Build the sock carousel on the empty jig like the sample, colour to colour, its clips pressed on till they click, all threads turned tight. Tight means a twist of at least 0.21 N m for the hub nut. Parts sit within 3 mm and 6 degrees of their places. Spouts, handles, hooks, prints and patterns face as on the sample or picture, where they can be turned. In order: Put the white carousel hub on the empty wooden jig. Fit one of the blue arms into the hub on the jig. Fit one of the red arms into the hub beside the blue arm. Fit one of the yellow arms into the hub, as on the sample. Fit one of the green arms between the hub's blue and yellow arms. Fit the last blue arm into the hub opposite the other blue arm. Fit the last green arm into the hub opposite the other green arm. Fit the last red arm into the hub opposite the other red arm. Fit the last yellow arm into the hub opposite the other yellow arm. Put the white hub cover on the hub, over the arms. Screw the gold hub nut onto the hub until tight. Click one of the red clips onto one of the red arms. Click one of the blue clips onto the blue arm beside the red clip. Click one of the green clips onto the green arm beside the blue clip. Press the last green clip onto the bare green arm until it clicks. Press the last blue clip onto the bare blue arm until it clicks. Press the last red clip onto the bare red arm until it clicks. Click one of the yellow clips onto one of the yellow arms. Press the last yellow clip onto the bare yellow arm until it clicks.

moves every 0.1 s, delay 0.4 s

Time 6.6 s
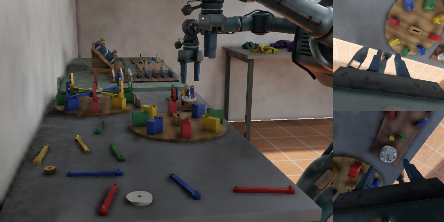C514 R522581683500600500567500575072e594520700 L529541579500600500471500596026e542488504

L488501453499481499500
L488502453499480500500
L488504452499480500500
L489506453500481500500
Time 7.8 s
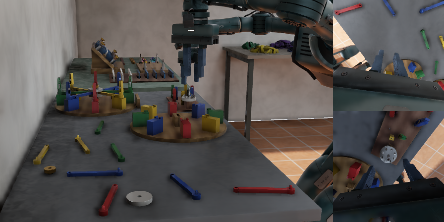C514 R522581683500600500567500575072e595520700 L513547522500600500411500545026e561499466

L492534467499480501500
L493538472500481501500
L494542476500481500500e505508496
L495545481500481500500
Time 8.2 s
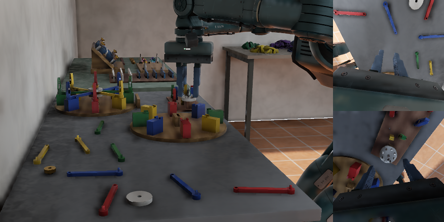C514 R522581683500600500567500575072e595520700 L508559504501600500401501515026e568509458

L496545486500481501500
L498545490500482500500
L498543493500483500500
L498535497500487501500
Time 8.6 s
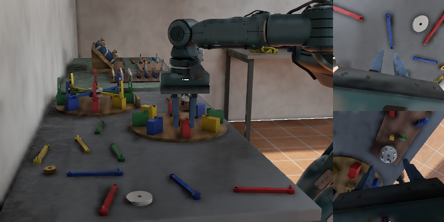C514 R522581683500600500567500575072e595520700 L506574494501600500400501491026e570512456

L500525499500491501500
L500512500500495500500
L500504500
hold
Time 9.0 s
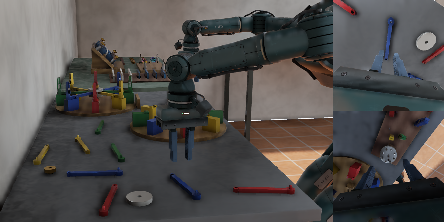C514 R522581683500600500567500575072e595520700 L504592490500600500406500466026e569516457

hold
hold
R498511502
R496522504499500500500
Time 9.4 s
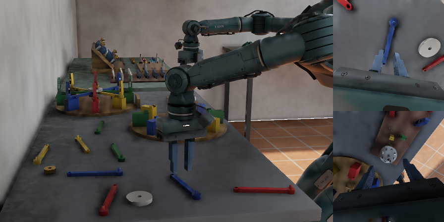C514 R522581683500600500567500575072e595520700 L504597490500600500408500460026e568517458

R496533504499500499500
R498537502499500499490
R500532500
R500521499
R499510500
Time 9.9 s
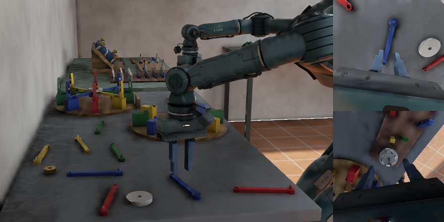C514 R521589684500600500567500575072e593524699 L504597490500600500408500460026e568517458

hold
hold
R500500500500500500485
hold
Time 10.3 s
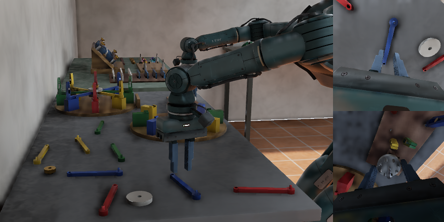C514 R521599684501600499566500575062e592528698 L504597490500600500408500460026e568517458

hold
hold
hold
hold
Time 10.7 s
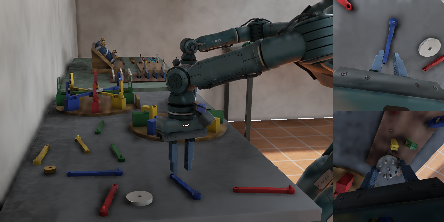C514 R521599684501600499566500575056e592528698 L504597490500600500408500460026e568517458

R501491500
R501481500
R500471498
R499470492e499485500
R496474476501500500500 Le501503499
R493482460
R491491450
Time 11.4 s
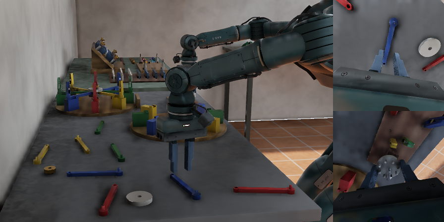C514 R521592684501600499567500575056e593525699 L504597490500600500408500460026e568517458

R490497448
R491500447
R491500447
R491500447
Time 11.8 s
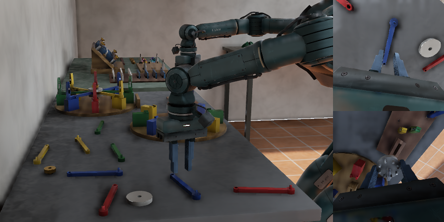C514 R518584670501600500567499575056e587521695 L504597490500600500408500460026e568518457

R491501448
R491500448
R490500448e477497466
R490501449
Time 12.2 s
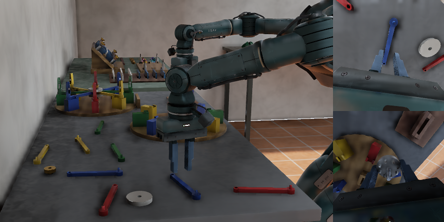C514 R513584648501600500567499575056e577522685 L504597490500600500408500460026e568518457

R491503453
R495509467
R497513483
R499510495
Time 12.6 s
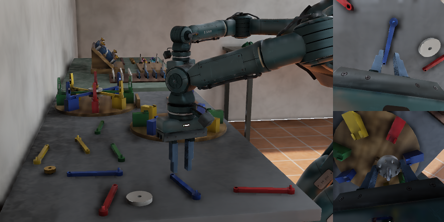C514 R509584626501600500567499575056e567522671 L504597490500600500408500460026e568518457

hold
hold
hold
R500500500
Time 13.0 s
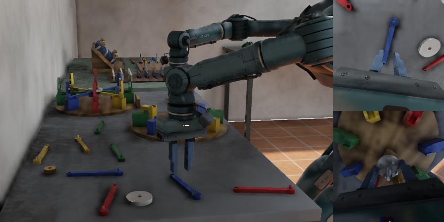C514 R507588617501600500567500575056e564524664 L504597490500600500408500460026e568518457

R500501500
R500503499499499500500
R500504499
R500504500
R500505500
R500506500
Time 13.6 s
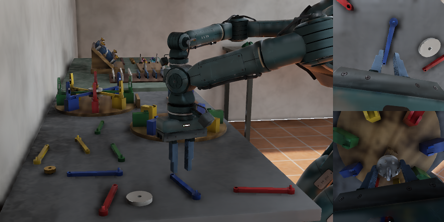C514 R507589617501600499566500575056e564524664 L504597490500600500408500460026e568518457

R500506500
R500505500
R500506500
R500506500
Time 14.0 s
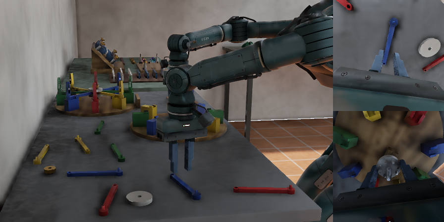C514 R507591617501600499566500575056e564526664 L504597490500600500408500460026e568518457

R500506500
R500506500
R500506500
R500505500
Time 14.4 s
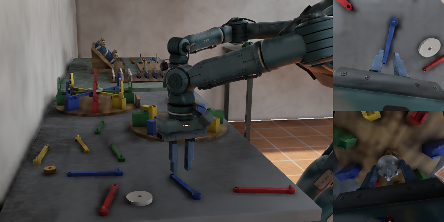C514 R507594617501600499566500575056e564527664 L504597490500600500408500460026e568518457

R499505500
R500504500
R500502499
hold
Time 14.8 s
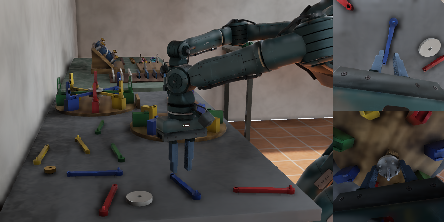C514 R507596617501600499566500575056e564528663 L504597490500600500408500460026e568518457

R500500500
R500500500500500500513
hold
R500500500
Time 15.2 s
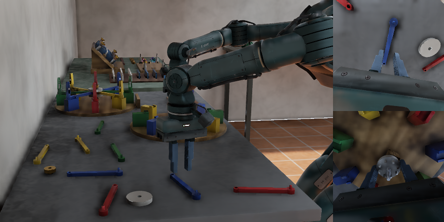C514 R507597617501600499566500575056e564529663 L504597490500600500408500460026e568518457

hold
hold
hold
L502506501
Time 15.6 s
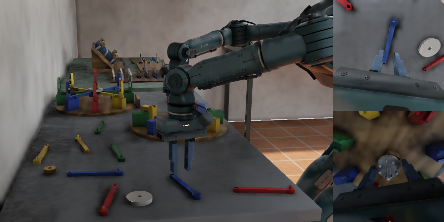C514 R507597617500600499566500575069e564529663 L504597490500600500408500460026e568518457

L503513502
L502518501
L501519500500499500490
L501516500
L501511500
L500506500
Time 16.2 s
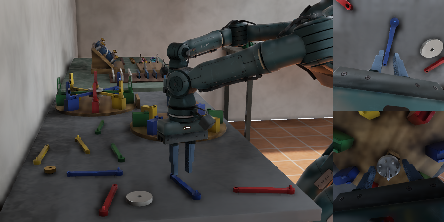C514 R507597617501600499566500575069e564529663 L505600491500600500408500460026e567519458

hold
hold
L500500500500500500484
hold
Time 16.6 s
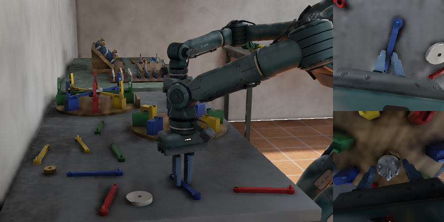C514 R507597617501600499566500575069e564529663 L505606491500600500409500459016e566520459

hold
hold
hold
hold
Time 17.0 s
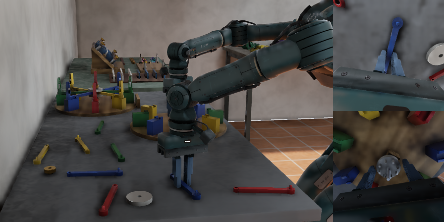C514 R507597617501600499566500575069e564529663 L505607491500600500409500459012e566520459

R500489500 L500489501500502500500
R501476501 L500477502500503500500
R502461505 L499463510500507500500
R505454511 L498457519500511500500
R509453522 L496461533500514499500
R514459533501500500500 L495470544500514499500e481486514
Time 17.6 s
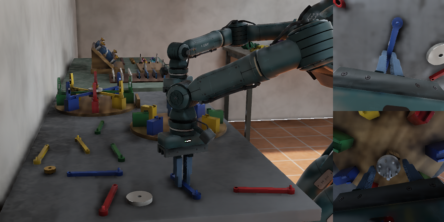C514 R507595617501600499566500575069e564526664 L505604491500600500408500461011e567519458

R517469542 L495481551500514500500e475485520
R519479547 L494489555500514500500
R520488551500500500500 L494495556500514500500
R520493552 L494498556500514500500
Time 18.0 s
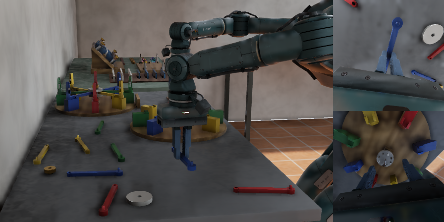C514 R509578621500600499566501575069e566519669 L505589498500600500404500474011e566516459

R521497551 L494500556501514500500
R520499548 L494501557501514500500
R515500538 L494500557501514500500
R510500527 L494500556500514500500e476497542
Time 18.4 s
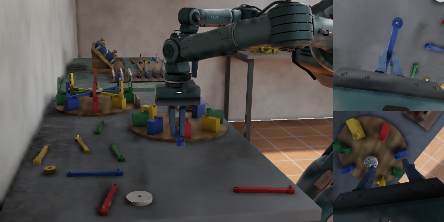C514 R518568643500600499566501575069e581515688 L502583523501600500400501496011e551511472

R505500513501500500500 L494500555500514500500e478497545
L494500556500514500500
L494500556501514501500
R500500500 L494500556501514500500
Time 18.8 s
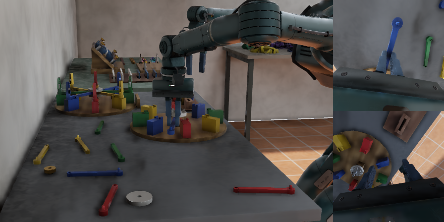C514 R526567660500600499566501575069e592515698 L501584547501600500401501517011e540510489

L494500555500514500500
L495500556500514500500
L495501554501514501500
L495503550501513501500
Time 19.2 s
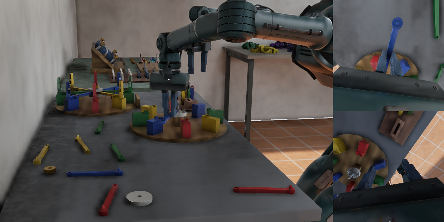C514 R527567663500600500566500575069e592515698 L499584571501600500407501536011e534511509

L496509535500509501500
L498514519500505500500
L498511505500502500500
hold
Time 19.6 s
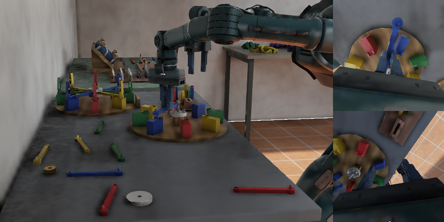C514 R527567663500600500566500575069e593515698 L497584593501600500416501554011e533515531

hold
L500499500
hold
hold
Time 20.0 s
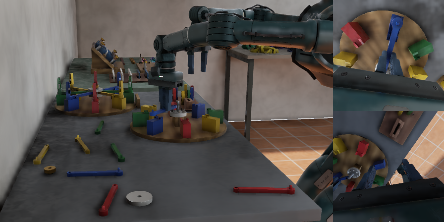C514 R527567663500600500566500575069e592515698 L496588601501600500420501560011e533519537

L500502500
L500504499500500501500
L500507499
L500508499
L500508500
L500506500
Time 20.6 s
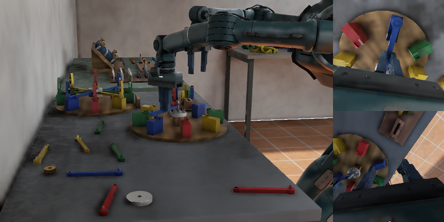C514 R527567663500600500566500575069e593515698 L496588601501600500420501560011e533519537

L500504500
hold
hold
L500500500500500500510
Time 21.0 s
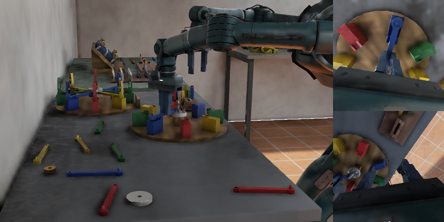C514 R527567663500600500566500575069e593515698 L496591601500600500420500560011e533520537

hold
hold
hold
hold
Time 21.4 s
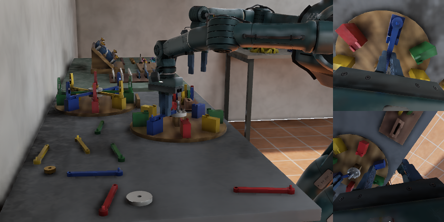C514 R527567663500600500566500575069e593515698 L496592601500600500420500560012e533520537

hold
L500491500500498500500
L501481498500495500500
L507478487500490500500
L513483474500485500505e498479467
L516491465500482500500
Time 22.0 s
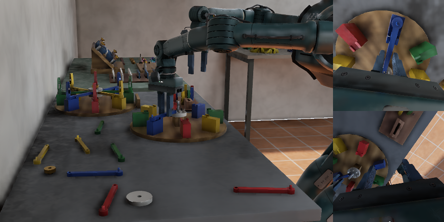C514 R527567663500600500566500575069e593515698 L496592601500600500420500560021e533520537

L518496462500481500500
L519500462500480499500
L518500461500480499500
L519500460500481500500
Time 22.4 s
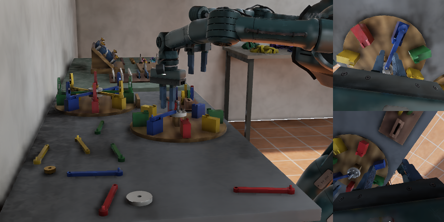C514 R527567663500600500566500575069e592515698 L500584593500600500411500546026e533512525

L519499461500481500500
L519500461500481500500
L518500461500481499500
L518501461500481499500
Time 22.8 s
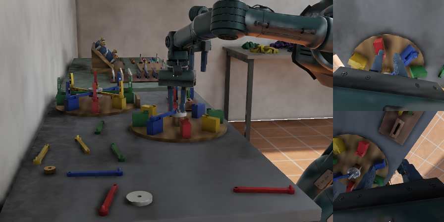C514 R527567663500600500566500575069e593515698 L507584577500600500402500519026e535509507

L518500461499480500500e519495464
L519500461499481500500e521497465
L519500461500481500500e524501464
L519501460500481499500e527504463
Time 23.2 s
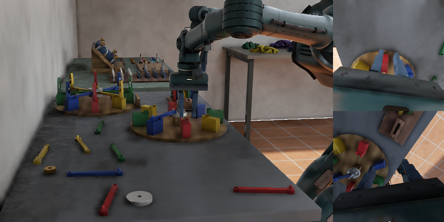C514 R527567663500600500566500575069e593515698 L514584562500600500400500495026e539508494

L519500461500480499500e529504465
L519500461500481499500
L519500461500481500500
L518500460499481500500
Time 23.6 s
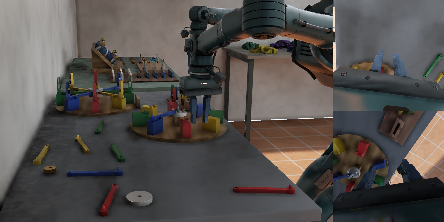C514 R527567663500600500566500575069e593515698 L522584544500600500407500464026e550507475

L518500461499481500500
L519500461500481499500
L519501461500481499500
L519500460499481500500
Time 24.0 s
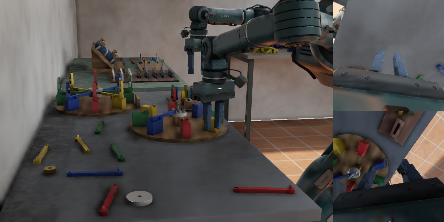C514 R527567663500600500566500575069e593515698 L529584529500600501418500442026e561510463

L519500460499481500500
L519502461499481500500
L518505461500480499500
L518510462500480499500
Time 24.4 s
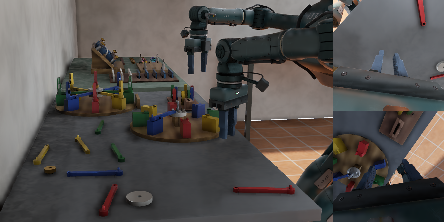C514 R527567663500600500566500575069e593515698 L537584511500600501440501420026e584520449

L517515464499481500500
L514523470499482500500
L510529478500483500500e524509502
L506528488500486500500
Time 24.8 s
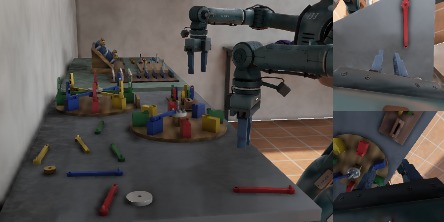C514 R527567663500600500566500575069e593515698 L544585494500600501465501406026e605529446

L502521495500491500500
L501511499
hold
hold
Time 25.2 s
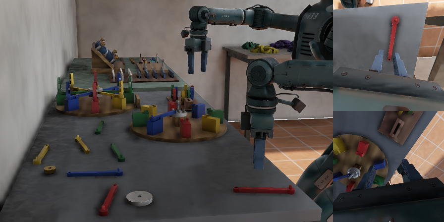C514 R527567663500600500566500575069e593515698 L549594484500600501487501401026e614533446

hold
L500508500
L500517500499500500490e492490498
L500519500e490489498
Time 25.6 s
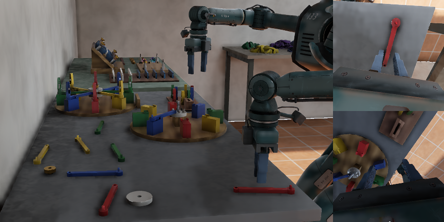C514 R527567663500600500566500575069e593515698 L550599482500600501495501400026e615533446

L500515500e491492499
L500508500e497496499
hold
hold
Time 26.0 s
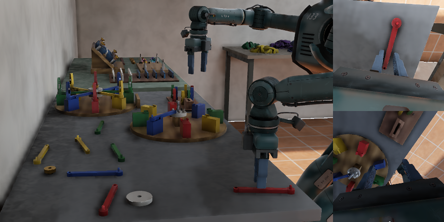C514 R527567663500600500566500575069e593515698 L550604482501600500495500400020e614531446

L500499500500500500484
hold
hold
hold
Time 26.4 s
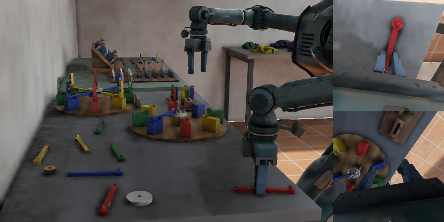C514 R527567663500600500566500575069e593516698 L550607482500600500496500400016e611529445

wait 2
L499490501500502500500
L499477502500504500500
L497464509500508500500
L494458517500513500500
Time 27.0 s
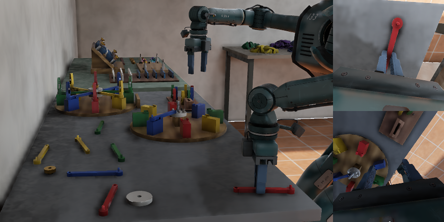C514 R527567663500600500566500575069e592515698 L550606482500600500496500400011e611529445

L488462530500516500500
L485470540500517499500
L482480548500517499500
L481488552501517500500
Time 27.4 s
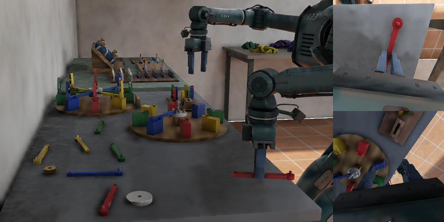C514 R527567663500600500566500575069e592516698 L549596485500600500487500401011e613529445

L480495552501516500500
L480498553501517500500e438480523
L480499553500517500500e438479529
L480499552500516501500e444480533
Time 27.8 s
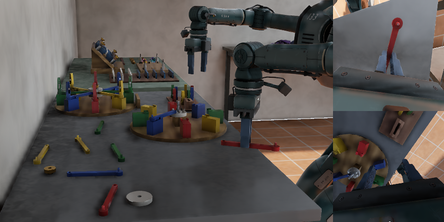C514 R527567663500600500566500575069e592515698 L542584505500600500460500408011e590523447

L481500553501517500500
L481500553501517500500
L480500553501517500500
L480500553500516501500
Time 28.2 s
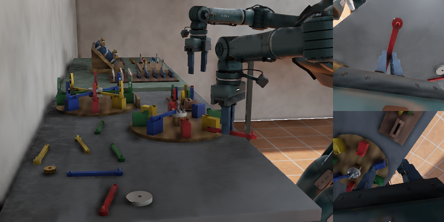C514 R527567663500600500566500575069e592515698 L534583527500600499440499420011e565515460

L481500553500517500500
L481500552500517500500e471496549
L480500552501517500500
L480499553501517501500
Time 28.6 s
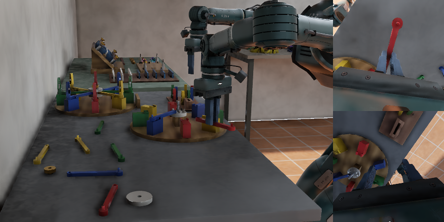C514 R527567663500600500566500575069e592515698 L528583546501600500424500435011e550512473

L481500552500516501500
L481500552500516500500
L481501550500516500500
L482503546500515500500
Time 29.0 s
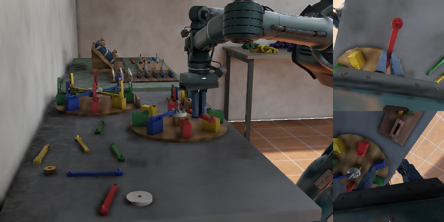C514 R527567663500600500566500575069e592515698 L519583571501600499409500458011e536511500

L487509532501511501500
L493513516501506501500
L497511504
L499504501500501500500
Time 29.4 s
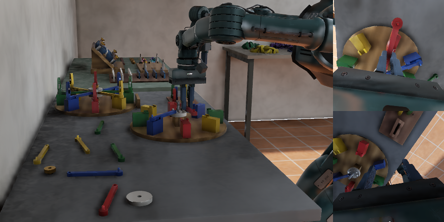C514 R527567663500600500566500575069e592515698 L512584592501600499402501480011e532514522

hold
hold
hold
hold
